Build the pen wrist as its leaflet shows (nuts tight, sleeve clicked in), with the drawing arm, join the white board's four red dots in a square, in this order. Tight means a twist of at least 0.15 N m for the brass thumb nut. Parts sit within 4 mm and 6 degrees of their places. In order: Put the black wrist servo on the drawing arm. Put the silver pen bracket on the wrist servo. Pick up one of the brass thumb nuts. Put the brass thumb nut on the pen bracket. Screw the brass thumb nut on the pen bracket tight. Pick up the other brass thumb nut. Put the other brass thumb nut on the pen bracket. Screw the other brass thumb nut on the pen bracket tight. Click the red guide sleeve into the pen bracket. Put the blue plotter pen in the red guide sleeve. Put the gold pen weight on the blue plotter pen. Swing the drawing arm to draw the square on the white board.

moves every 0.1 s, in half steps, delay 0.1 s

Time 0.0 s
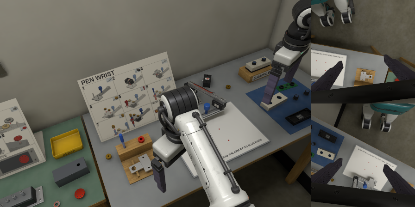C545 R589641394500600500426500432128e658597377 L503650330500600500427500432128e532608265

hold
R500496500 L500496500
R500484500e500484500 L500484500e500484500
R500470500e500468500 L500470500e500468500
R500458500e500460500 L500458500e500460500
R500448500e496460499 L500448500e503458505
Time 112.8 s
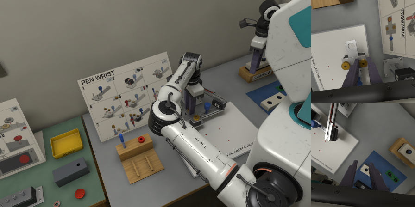C545 R595669458500600500559500581036e668614450 L521697429499600501461499592029e495625359

hold
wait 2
L503486499
L501470496498498499500
L486462490498486499500
L470464482500472500500
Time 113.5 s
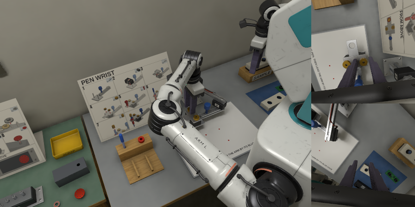C545 R595669458500600500559500581036e668614450 L521694429499600500461499592036e495623358

L450472472500464500500
L439482467500462500516
L434488463500462500500e464486453
L432492462500464500500e467486452
L432496462500464500500
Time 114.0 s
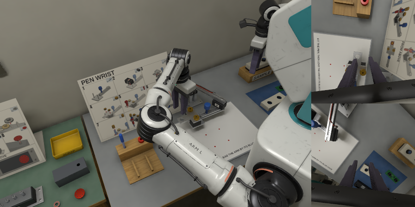C545 R595669458500600500559500581036e668614450 L510688422499600501437499577036e487619349

L432498462500462500500
L432502462498462499500
L432504462498462499500
L434506463500462500500e478500457
L434508463500464500500e481498461
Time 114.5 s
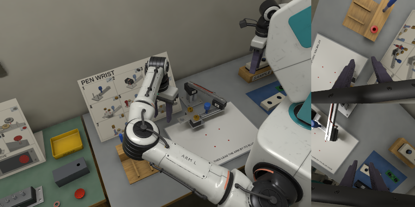C545 R595669458500600500559500581036e668614450 L491687412500600500413500550052e479619336

L434512463500464500500e483502461
L436518463499464502500
L439524467499462502500
L450528472500464500500
L468528482500474500500
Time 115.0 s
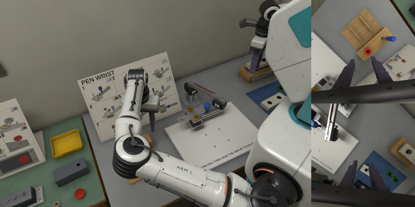C545 R595669458500600500559500581036e668614450 L473691401499600500401499516052e474621325

L488524492500482500500
L498514499
hold
hold
hold
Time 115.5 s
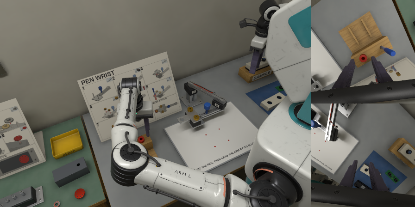C545 R595669458500600500559500581036e668614450 L467696398500600500400500498052e473623323

hold
L500510500
L498522499
L498532499
L500536500498500499481
L500530500
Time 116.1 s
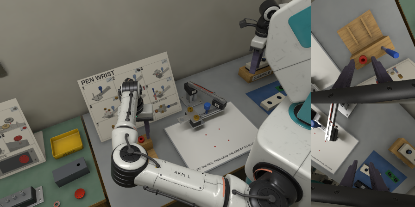C545 R595669458500600500559500581036e668614450 L467702398500600500400500498052e473625323

L500520500
Le501496498
hold
hold
L500500500500500500467
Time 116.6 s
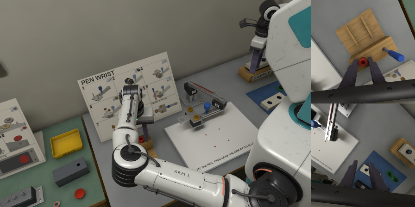C545 R595669458500600500559500581036e668614450 L467705398500600500400500498033e473627324

hold
hold
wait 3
L500488500
L500472500
L500456500
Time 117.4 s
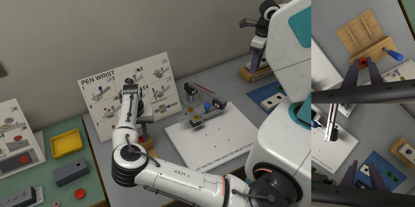C545 R595669458500600500559500581036e668614450 L467703398500600500400500498027e473626324

L500448500
L502444501
L507444504500498500500
L527446513500496500500e512468510
L552448522500492500500
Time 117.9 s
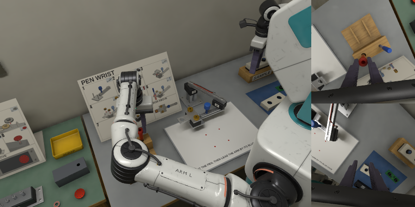C545 R595669458500600500559500581036e668614450 L468689399500600500400500497027e474621323

L574454531499488502500
L589464536498484499500
L595470540500480500500
L596478542500480500500e533476548
L596486542501482498500e537478551
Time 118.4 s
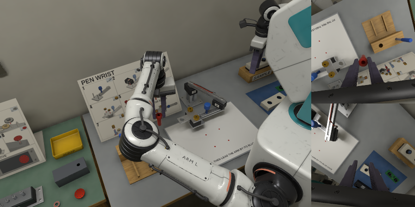C545 R595669458500600500559500581036e668614450 L491678408499600500402499482027e479613333

L593494539501482498500e535486549
L578508532501484498500e529496542
L559518527501488498500e523502534
L531524514
L511522505
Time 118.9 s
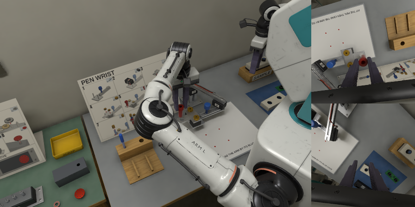C545 R595669458500600500559500581036e668614450 L511679417500600499405499469027e488610346

L502512501
L500504500
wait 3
L500502500
L500506500
L500508500
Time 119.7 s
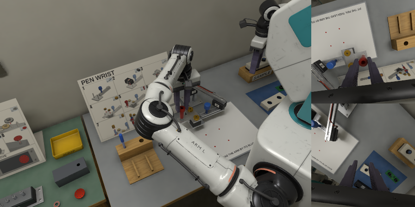C545 R595669458500600500559500581036e668614450 L512682417500600500405500469027e488612347

L500508500
L500510500
L500510500
L500510500
L500510500
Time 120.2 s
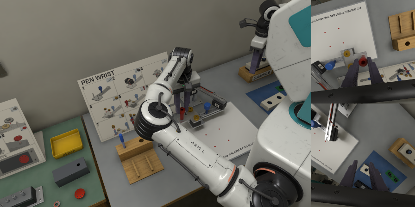C545 R595669458500600500559500581036e668614450 L512684417500600499405500469027e488613347

L500510500
L500508500
hold
hold
hold
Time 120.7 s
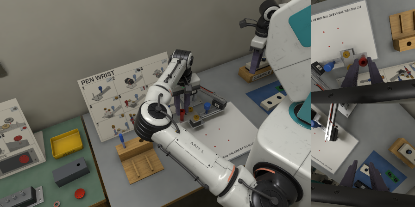C545 R595669458500600500559500581036e668614450 L512687418500600500405500469027e488614347

L500512500
L500524500
L500534500
L500538500
L500532500
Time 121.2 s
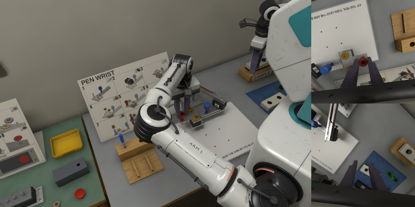C545 R595669458500600500559500581036e668614450 L512692417500600499405500469027e487616347

L500524500502500501500
L500516500e500500500
L500514500
L500514500
L500518500
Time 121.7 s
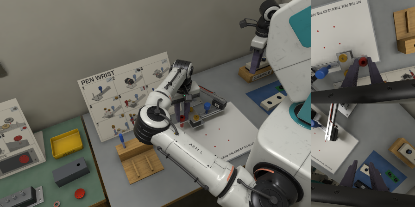C545 R595669458500600500559500581036e668614450 L512697417500600500405500469027e487618348

L500524500
L500526500
L501526498
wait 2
L501514498
L501504498
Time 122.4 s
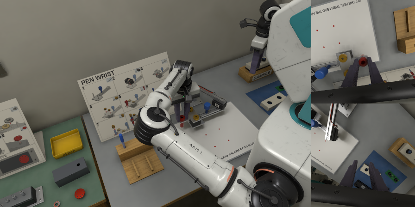C545 R595669458500600500559500581036e668614450 L512697418499600501405500469027e487619348

L501498498
L501496498498500499500
hold
hold
L500500500500500500500
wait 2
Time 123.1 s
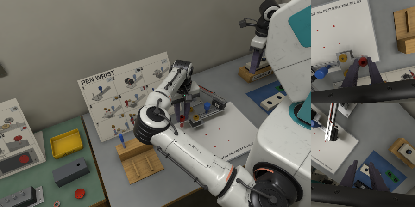C545 R595669459500600500559500581036e668614450 L512697418500600500405500468027e487619348

hold
L500500500500500500513
hold
hold
hold
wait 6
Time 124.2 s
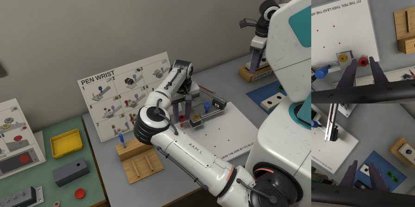C545 R595669458500600500559500581036e668614450 L512697418500600500405500468040e487619348

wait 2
L501484498
L497468497
L482458490
L464456482498498499500
L439454475498496499500
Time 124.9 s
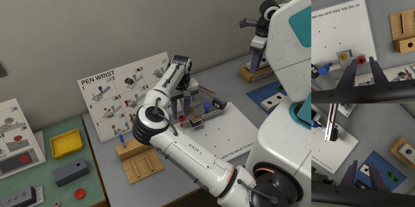C545 R595669458500600500559500581036e668614450 L510691417499600500405500468040e486616346

L418456466500496500500e475482451
L410460460500494500500e475484446
L408464459500492500500e476490449
L407470461498492499500
L405474460497492501500
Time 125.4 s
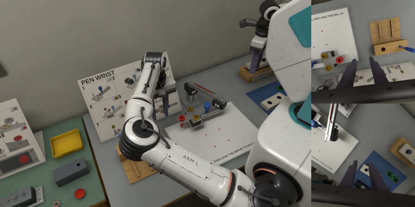C545 R595669458500600500559500581036e668614450 L486679406500600500407500463040e480612333

L404478458499494502500
L404480458499494502500
L405486460500492500500e490502472
L411494462500492500500e493500477
L424502468
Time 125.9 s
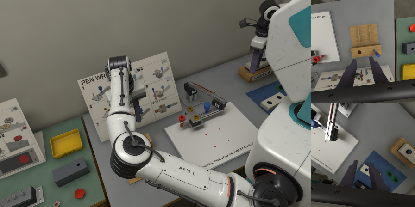C545 R595669458500600500559500581036e668614450 L460674395501600500410501456040e475613322

L443512476499498502500
L469518486499498502500
L487518494
L496512499
hold
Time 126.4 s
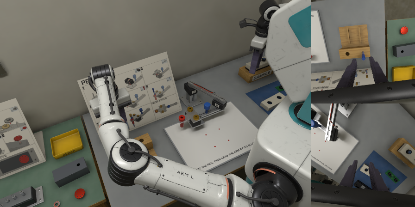C545 R595669458500600500559500581036e668614450 L450677390500600500411500455040e474616319

hold
hold
L500508500
L500520500
L497532501
L497538501
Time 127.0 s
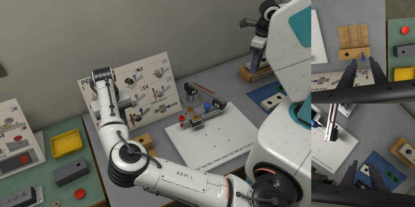C545 R595669458500600500559500581036e668614450 L450680390500600500411500455040e473617319

L500538500
L500534500500500500479
L500526500
L500520500e500500500
Le501498498
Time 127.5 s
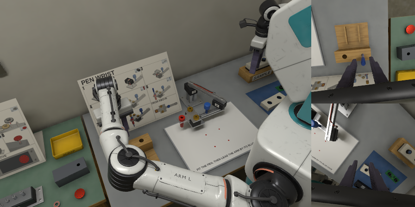C545 R595669458500600500559500581036e668614450 L450689391500600500411500455034e472621319

hold
hold
L500500500500500500491
hold
hold
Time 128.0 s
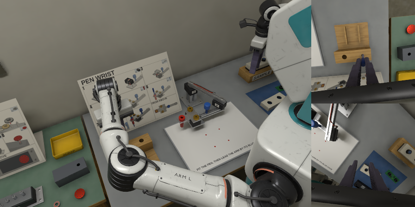C545 R595669458500600500559500581036e668614450 L450690391500600500411500455013e472621319

hold
L498488499
L498472499
L498456499
L501448498
L500444500
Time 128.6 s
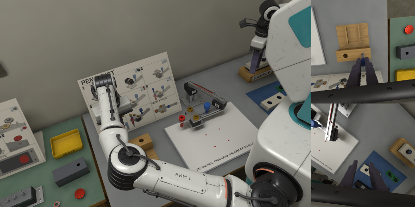C545 R595669458500600500559500581036e668614450 L450684390500600500411500455013e473619319

L502446501
L517448507e512470510
L535452515
L561456527
L581462536
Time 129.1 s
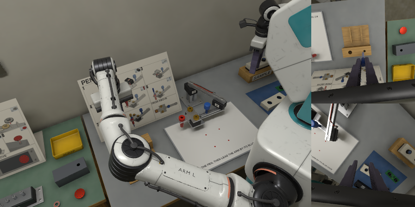C545 R595669458500600500559500581036e668614450 L453670392499600500411499455013e475612321

L593468539500500500500
L594470542e523474528
L596476542503500499500e526472531
L596480542
L596484540
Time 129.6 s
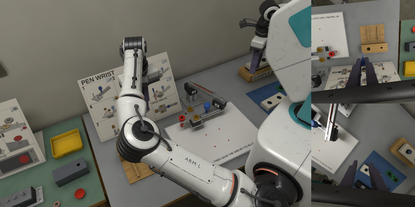C545 R595669458500600500559500581036e668614450 L478661403499600501411499455013e481606328

L598486543
L596492542502500501500e535482544
L591498538e536484540
L576508532
L557516526
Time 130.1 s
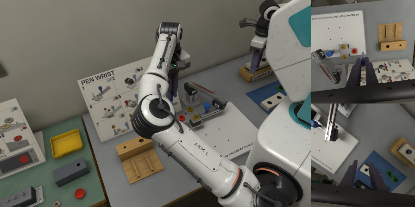C545 R595669458500600500559500581036e668614450 L504658414498600501411499454013e490601341

L533520516
L513520506
L502512501
hold
hold
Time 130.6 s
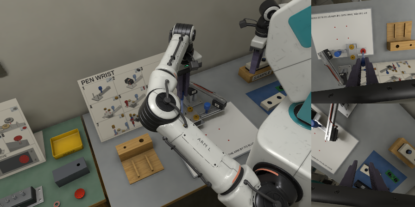C545 R595669458500600500559500581036e668614450 L512662418499600502411500454013e492603345

hold
L500504500
L500506500
L499508502
L499510502
L500512500
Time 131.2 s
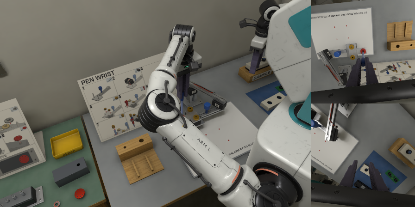C545 R595669458500600500559500581036e668614450 L512663418499600502411500455013e492603345

L501512498
L500510500
L500510500
L500512500
L500512500
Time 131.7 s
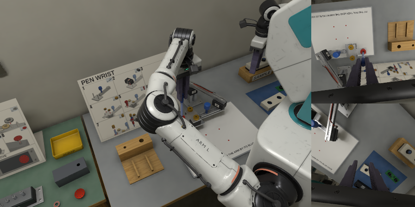C545 R595669458500600500559500581036e668614450 L512667418499600502411500454013e491605345

L500510500
L500510500
hold
hold
L500500500502500501500
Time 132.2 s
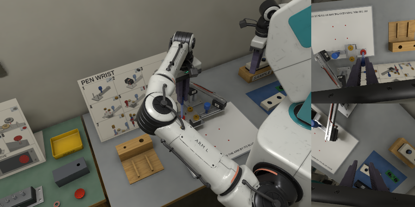C545 R595669458500600500559500581036e668614450 L512669418499600501411500455013e491606345

hold
hold
L499510502
L500522500e499502502
L500534500
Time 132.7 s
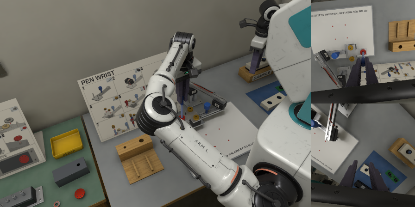C545 R595669458500600500559500581036e668614450 L512670418499600502411500455013e490606345

L500540500
L500546500
L500546500
L500544500
L500542500
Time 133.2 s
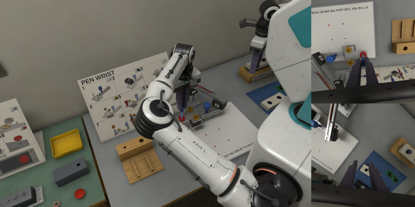C545 R595669458500600500559500581036e668614450 L512680418499600502411500455013e489610346

L500532500
L500520500e499504502
L500512500
L500506500
hold
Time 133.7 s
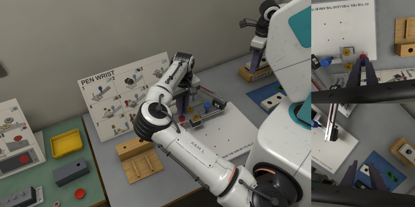C545 R595669458500600500559500581036e668614450 L512689418499600502411500454013e488613346

hold
hold
L500500500500500500516
hold
hold
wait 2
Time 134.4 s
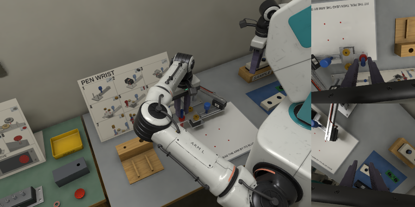C545 R595669458500600500559500581036e668614450 L512689418499600502411500454028e488613346

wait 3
R490506505500486500510 L500486500
R477512512500470500500 L500470500
R466516517500464500500 L497454495
R456520520500464500500 L493448487
R453522523500466500500 L479450460e485472460
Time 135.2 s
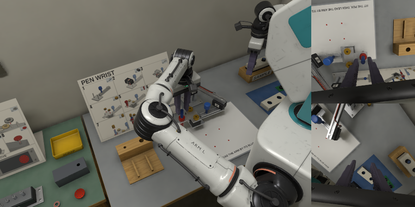C545 R590672461501600499543500590046e664613452 L512683418499600502411500455028e488611345

R453522523502466501500 L464460432498502499500e469474432
R454520521501464503500 L456468413e459486416
R454520521499464502500 L452478406e459494408
R453522523500466500500 L448484402498502499500e464500401
R453524523502466501500 L449488401e470506401
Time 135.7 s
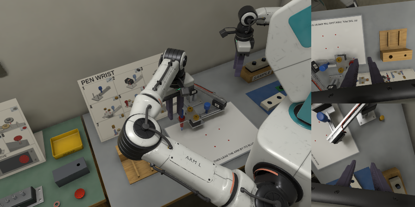C545 R577677467501600499511501599046e651611455 L502673399499600502411500455028e480606326

R455522524501466503500 L449492401496502499500e476510401
R455522524501466503500 L449494401
R453524523502464501500 L449494401496502499500
R453524523500464500500 L447494400
R456524522500466500500 L449496401497502501500
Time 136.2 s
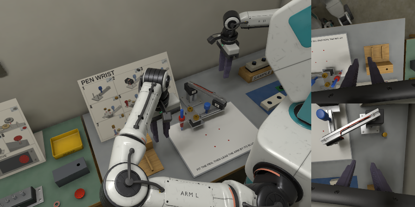C545 R564684473501600500477500597046e637612458 L489670372500600502410500457028e474610298

R456524522501466503500 L452496406497502501500e509528411
R456524522501464503500 L456496417496502499500e512524426
R455526524500464500500 L464498432
R455528524500466500500 L475500452
R456528522502466501500 L484500472
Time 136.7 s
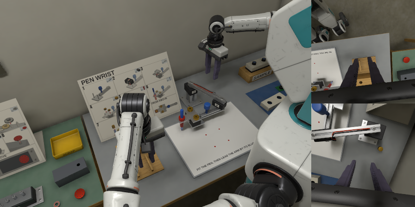C545 R552691479501600499446501584046e623617459 L477669348500600501409501458028e476618275

R457528522501466503500 L493498487
R457530522501464503500
R460532521502464501500 L500500500
R461534519502466501500
R466540517502466501500
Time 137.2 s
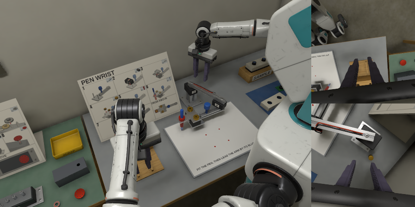C545 R540699485501600500421501562046e609624457 L475669345500600500409500459028e477620272

R473542513502466501500
R485534508500474500500
R494522505500486500500
R497510501501494503500
hold
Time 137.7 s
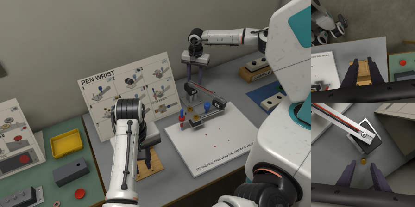C545 R534708488501600500408501540046e600631455 L475669345500600500409500458028e476620272

R499500502500500500500
hold
hold
R500512500
R502526501
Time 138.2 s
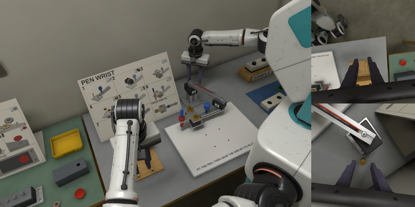C545 R534709488500600500408500539046e601631455 L475669345500600500409500458028e476620272

R502536501e498510499
R500540500500500500480
R500534500
R498524499
R500510500
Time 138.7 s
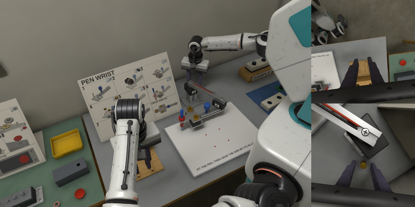C545 R534718488501600500408501539046e600635455 L475669345500600500409500458028e476620272

hold
R500500500
R500500500500500500474
hold
R500500500
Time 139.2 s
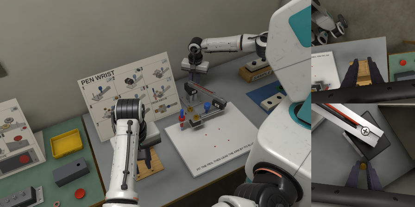C545 R534719488500600500408500539020e599636455 L475669345500600500409500458028e476620272

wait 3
R500486500
R498468499
R499442497500498500500
R499422496500494500500
R499406491500490500500
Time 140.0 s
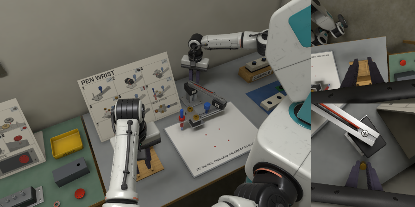C545 R534712488500600500408500538020e600632455 L475669345500600500409500458028e476620272

R495400484500488500500
R492400472500484500500
R488402463498480499500
R485408454499478497500
R482416442501476498500
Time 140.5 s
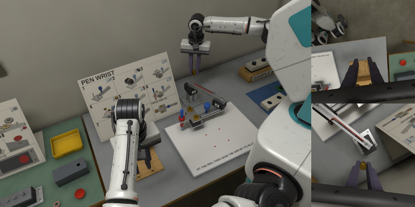C545 R533688483500600501404499527020e602619454 L475669345500600500409500458028e476620272

R478430428500474500500e491456481
R475440419498472499500
R471456411498472499500
R468470406500472500500
R467486402500474500500
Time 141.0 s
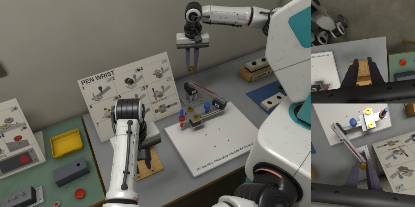C545 R526667462500600501400500500020e599609448 L475669345500600500409500458028e476620272

R468496400498474499500
R468508400498476499500
R469518403499478502500e469494478
R470530407499480502500e467500477
R472536414498484499500e465508477
